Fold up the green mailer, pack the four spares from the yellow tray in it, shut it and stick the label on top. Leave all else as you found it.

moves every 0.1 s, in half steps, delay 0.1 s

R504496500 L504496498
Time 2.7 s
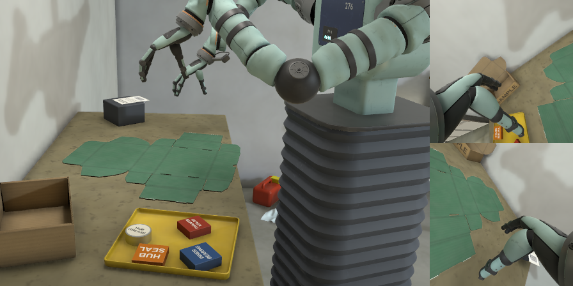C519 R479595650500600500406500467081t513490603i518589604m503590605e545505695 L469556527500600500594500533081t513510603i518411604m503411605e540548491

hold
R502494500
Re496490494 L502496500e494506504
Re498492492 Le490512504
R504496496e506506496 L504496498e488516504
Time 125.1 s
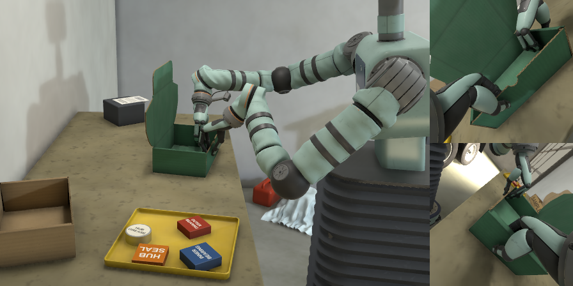C519 R489625614499600499482499402003t512530603i518546605m504546604e558585665 L497620574492600502598508482000t514467604i517458606m505457604e543608504

R502524500
R502524500
hold
hold
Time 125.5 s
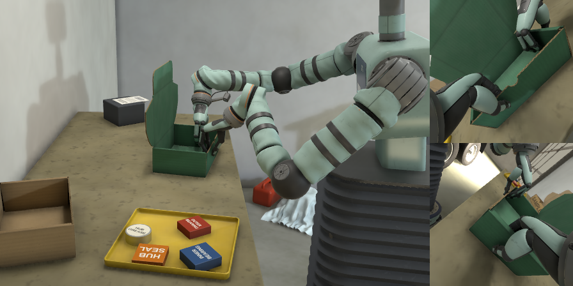C519 R489625614499600499483499402003t512530603i518545605m504546603e557585664 L497620574492600502598508482000t514467604i517458606m505457604e543608504

R504508498500500500500t503523490i498484492m500493497 L502502498t502482493i499513495m499507497
R504494496t501507498i499495498m500498499 L504498498500500500500t500495498i500504498m500502499
R504492496t500499500i499500500m500501500 Lt500501500i501500500m501500500
R506492496i499502500 Lt501501500i501499500m500499500
R506486496500500502500t500499500i500502500m500502500 Lt501501500i500498500m500498500
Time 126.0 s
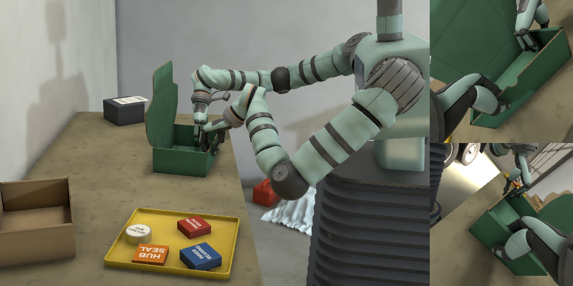C519 R489625614499600499482499402007t512527604i518546605m504547604e558585666 L497620574492600502598508482000t513469604i518456606m505456605e544609504

R504480498i500502500m500503500 L502496498t500502500i500498500m500497500
R500476500t500495500i500509500m500507501 L502488498t500506500i500490500m501493500
R496470502t500488500i500514500m500513501 L502478498t500512500i500485500m500488501
R496452504i500513500m499512501 L502462494t500516500i500482499m499485500
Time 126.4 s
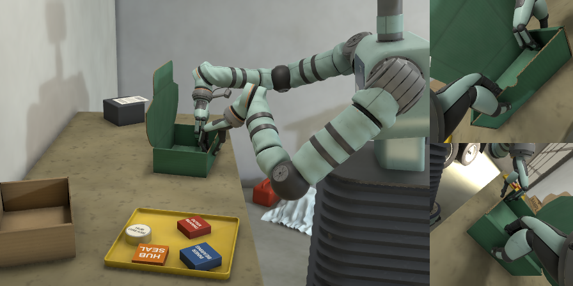C519 R489621614498600499482499402016t512524604i518552605m504553604e557582666 L497618574492600502598508482010t513473604i518450606m505451605e543608505

R498434508t501493501 L502448488t499518500i500482499m499484500
R502426516500502500500m499504501 L503440474t499518500i500483499m499482500e492490502
R509426528500506500500m500502500 L505440454500502502500t500519500i500483500m499480500
R517438536498514500500i500501500 L502448432496508502500t500515500i500486500m499482500
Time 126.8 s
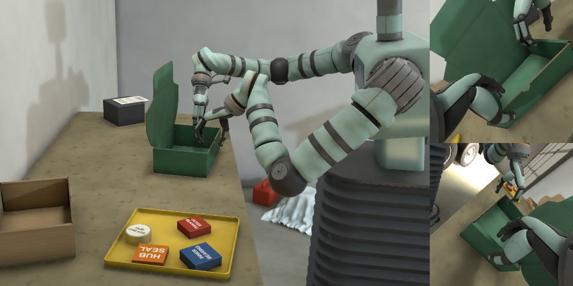C519 R489607617498600499481499402035t513515605i518563605m503563605e557574671 L497607570492600502598508482052t512494604i518428605m504430605e542607505

R521454539496520502500 L498462414494514502500
R521466541494526502500 L493472402494520504500i500495500
R521474541492532502500 L491482396492524504500m500498500
R523480539494534504500 L489486394490526504500
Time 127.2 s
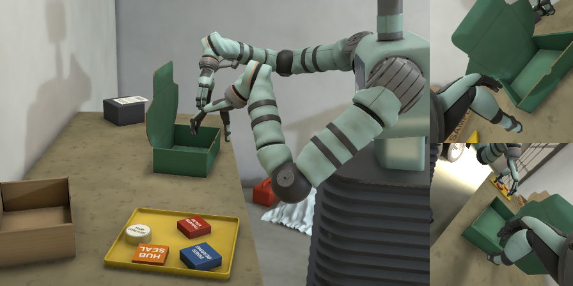C519 R492598625496600497468496405036t513515605i518564605m504564605e563571678 L497600554490599500595510472077t512506604i518416605m503416605e543606493

R523482539494534504500 L487488396490528504500
R521482541492534502500 L489494396490528504500e542492419
R521482541492534502500 L491502396490528504500e548498431
R521482541494534504500 L491508396488530502500e552498438
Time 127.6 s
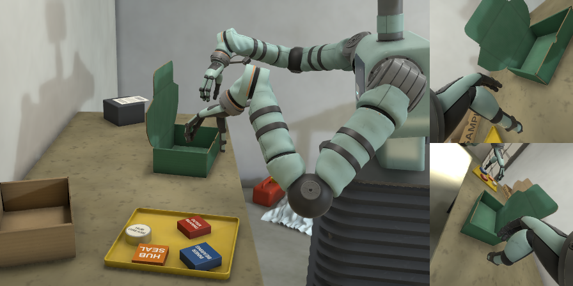C519 R496594634492599493444490418036t513515605i518564605m504564605e575570687 L494598531486599496587510451078t512506604i518415605m503415605e550603472

R521482541494534504500 L493512396488530502500e551498449
R519482535494530502500 L493516396488530502500e549500459
R517484530494526502500 L493520398486528502500e543500467
R513488524496520502500 L493522400484526504500e537500475
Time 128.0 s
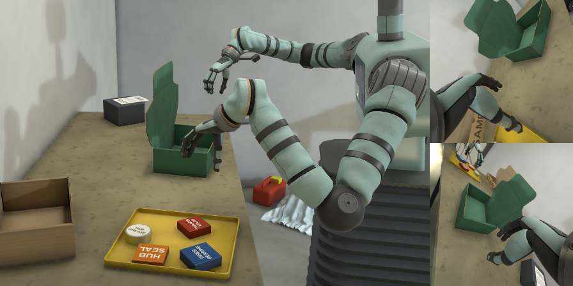C519 R500590643488599491426485435036t513515605i518564605m504564605e586567693 L492601507482598492573507432078t512506604i518415605m503415605e562603460

R508492516498512502500 L493526406484526504500e531502481
R506496508 L494532424488522504500e526508493
R502498502500502500500 L496538444490514504500e520514503
R502498500 L499542468492508502500e516520512
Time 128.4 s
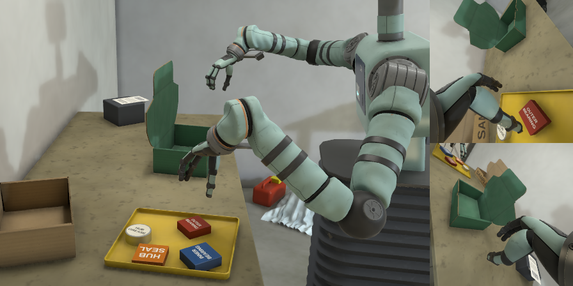C519 R502589647485598490420482443036t513515605i518564605m504564605e591564696 L490607487477596487559503419078t512506604i518415605m503415605e570604456

L502540486e512520516
L502530496
L502520500
hold
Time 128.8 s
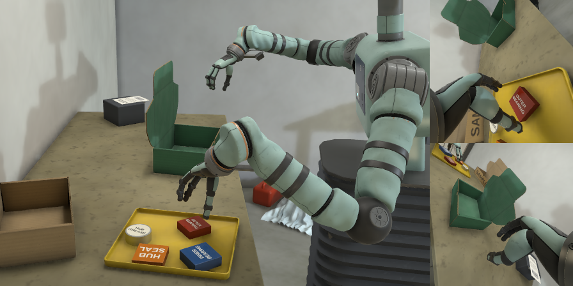C519 R502589647485598490419482444036t513515605i518564605m504564605e591564696 L490616483476596484556500417078t512506604i518415605m503415605e574608458

L502500500
hold
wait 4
R504498502 L502496502
hold
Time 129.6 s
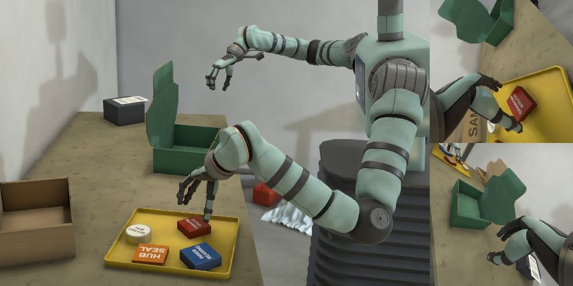C519 R502589647485598490419482444036t513515605i518564605m504564605e591564696 L490618483476596484556500417078t512506604i518415605m503415605e574609459

hold
hold
L504516498t500494500i500505500m500505500
L504534496500498500500
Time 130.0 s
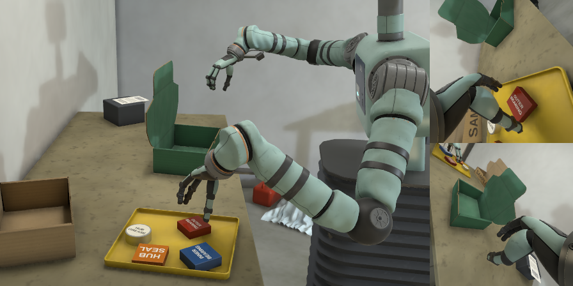C519 R502589647485598490419482444036t513515605i518564605m504564605e592564696 L490618483476596484556500417078t512506604i518415605m503415605e574609459

L502538498i500505500m500505500
L502534500t500496500i500505500m500505500e509520522
L502522500t500495500i500505500m500505500
Lt500495500i500505500m500505500
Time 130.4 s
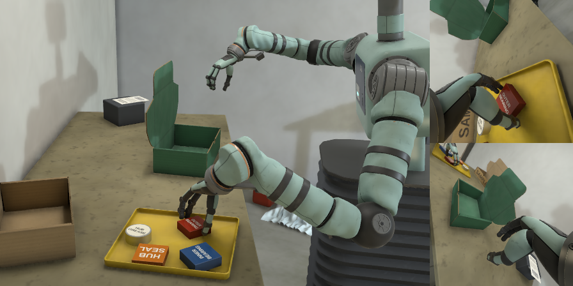C519 R502589647485598490419482444036t513515605i518564605m504564605e592564696 L490626483476596484556500417064t513499604i518423605m503422605e577613462

Lt500495500i500505500m500505500
Lt500495500i500505500m500505500
Lt500495500i500505500m500505500
Lt500496500i500505500m500505500
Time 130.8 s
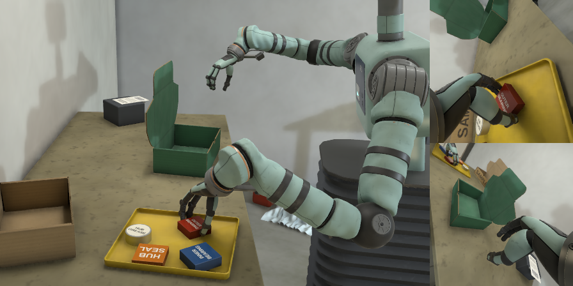C519 R502589647485598490419482444036t513515605i518564605m504564605e592564696 L490627483476596484556500417052t513493604i518429605m503429605e577613463

Lt500498500i500501500m500501500
Lt500493500i500503500m500501500
Lt500488499i500506499m500502499
Lt501487499i500507499m500503499
Lt501486499i500509499m500505499
Lm500506500
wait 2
L502488500
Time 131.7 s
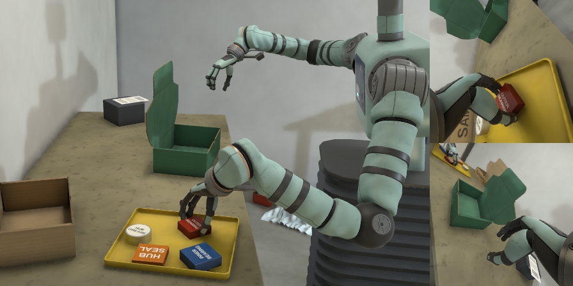C519 R502589647485598490419482444036t513515605i518564605m504564605e592564696 L490627483476596484556500417050t513492604i518430605m503429605e577613463

L502476500
L502460500
L502444504
L501438518500504500500e472476485
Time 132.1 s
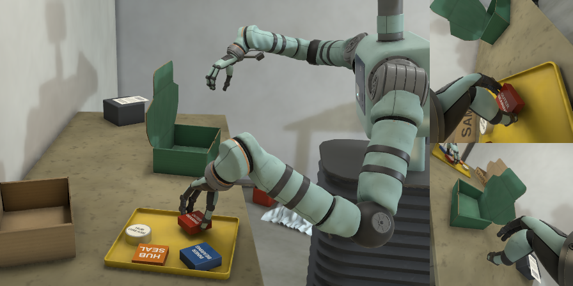C519 R502589647485598490419482444036t513515605i518564605m504564605e592564696 L490622483476596484556500417050t513492605i518430605m503430605e576611461

L497442538500508500500
L496456562500512500500
L494468580500516500500
L491478592500520500500e451496529
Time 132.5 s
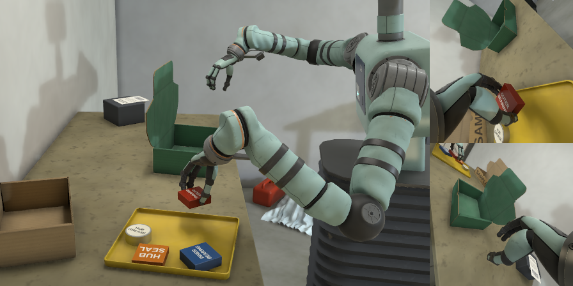C519 R502589647485598490419482444036t513515605i518564605m504564605e592564696 L489611491475596485552500414050t513492605i518430605m503430605e569606458

L491484600502522500500e447502544
L491486602502520500500e447500546
L491488602502520502500e447498548
L491486602502522502500e448496554
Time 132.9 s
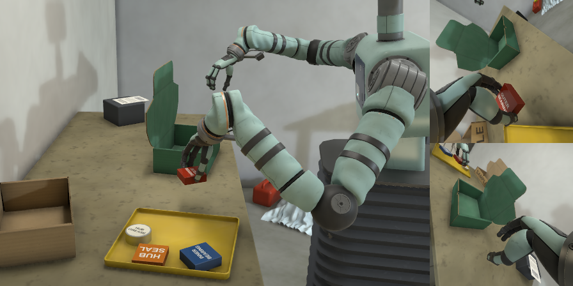C519 R502589647485598490419482444036t513515605i518564605m504564605e592564696 L486608513474596488538499408050t513492605i518430605m503430606e557605466

L493486602502522500500e450494559
L493486602500520500500e452492563
L493488602500520500500e454492567
L491486602502522500500e456490571
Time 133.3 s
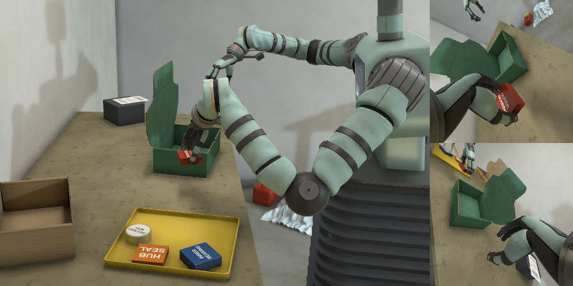C519 R502589647485598490419482444036t513515605i518564605m504564605e592564696 L484606536472596493523499403050t513492605i518430605m503430606e546603478

L491486600502522502500e460486573
L493486600502520502500e464484575
L493488600502520500500e468480577
L493490602502522500500e472476581
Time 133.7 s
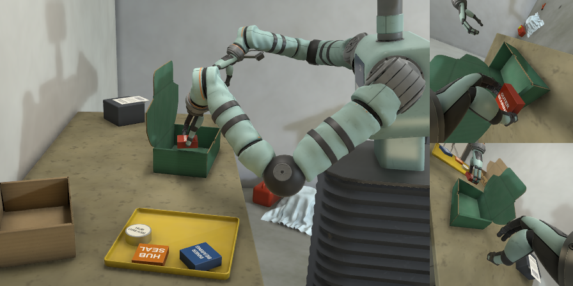C519 R502589647485598490419482444036t513515605i518564605m504564605e592564696 L481603558471596498507500400050t513492605i518430605m503430606e537600494

L495490600502520502500e476474581
L495494596500520502500e482472579
R502496498 L493500592502518500500e484470574
L488518578502514500500e488468554
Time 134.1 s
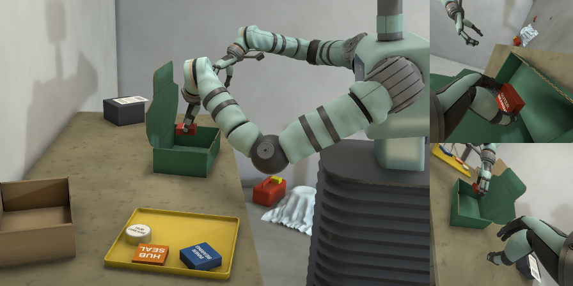C519 R502589648485598490419482444036t513515605i518564605m504564605e592564696 L479602581471596502491499400050t513492605i518430605m503430606e531594511

L484538560502510502500e489470534
L481554541502506502500e491480518
L483566523e494490508
L486566508e502502508
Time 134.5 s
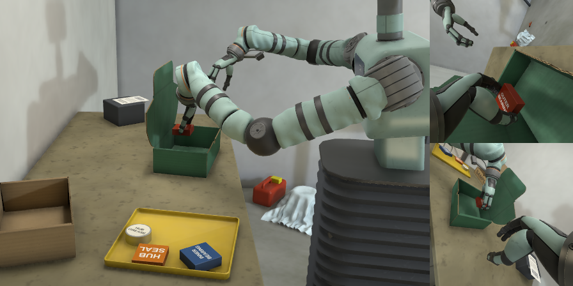C519 R502589648485598490419482444036t513515605i518564605m504564605e592564696 L475613597472596504483500401049t513492605i518430605m503430606e528587520

L492558502
L500546500
L502532498
L502518496
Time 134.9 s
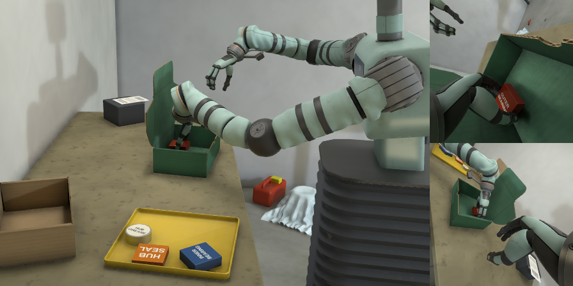C519 R502589648485598490419482444036t513515605i518564605m504564605e592564696 L474624598472596505483500401050t513492605i518430605m503430606e530589521

L502506496
L502500496
Lt499487499m500505499
hold
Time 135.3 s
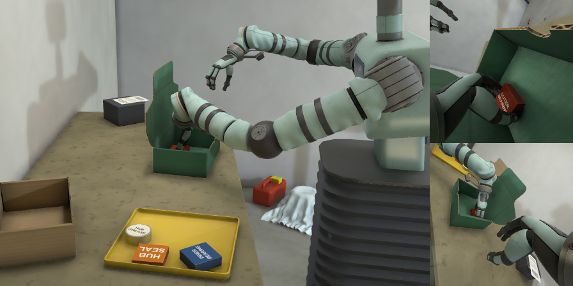C519 R502589648485598490419482444036t513515605i518564605m504564605e592564696 L474627598471596505483500401049t513492605i518430605m503430606e531590522

hold
hold
hold
hold
L504496496
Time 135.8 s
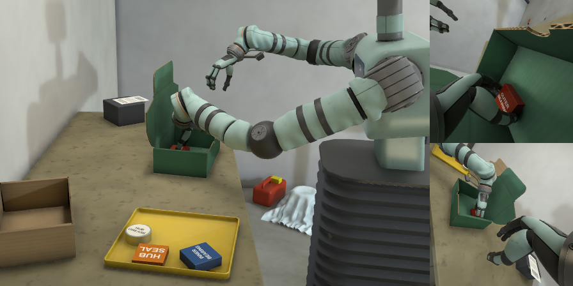C519 R502589648485598490419482444036t513515605i518564605m504564605e592564696 L474627598471596505483500401050t512492604i518430605m503430605e531591522

hold
hold
hold
Lt501493500i500504500m500503500
Lt500499500i500500501m500501500
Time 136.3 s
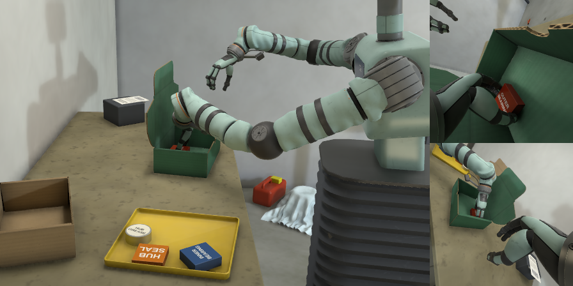C519 R502589648485598490419482444036t513515605i518564605m504564605e592564696 L474627597471596505483500401050t512492604i518430605m503430605e531591521

Lt500501500i500499500m500499500
Lt500501500i500498500m500498500
Lt500502500m500497500
Lt500503500i500497500m500497500
Lt500508500i500492500m500492500
Lt500512500i500487500m500488500
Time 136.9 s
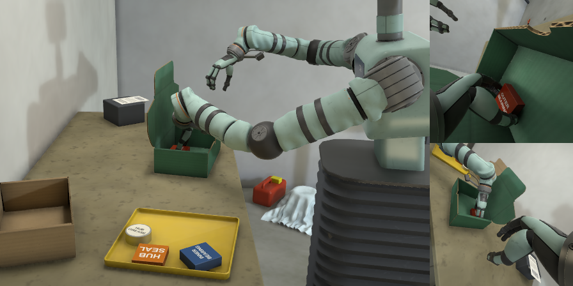C519 R502589648485598490419482444036t513515605i518564605m504564605e592564696 L474627598472596505483500401056t512495605i518427605m503426605e531591521

Li500491500
Lt501506499i500494499
Lm500498500
hold
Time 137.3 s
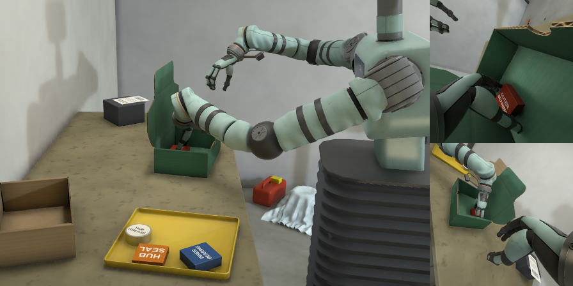C519 R502589648485598490419482444036t513515605i518564605m504564605e592564696 L474627598472596505483500401079t512507604i518415605m503415606e531591521

hold
hold
L504492496
L504488496
L504478498
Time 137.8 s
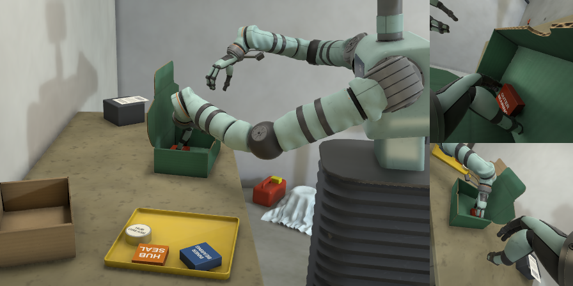C519 R502589648485598490419482444036t513515605i518564605m504564605e592564696 L474626597472596505483500401081t513508604i518414605m503414606e531591521

L504462498
L508444494
L516428488
L519420477
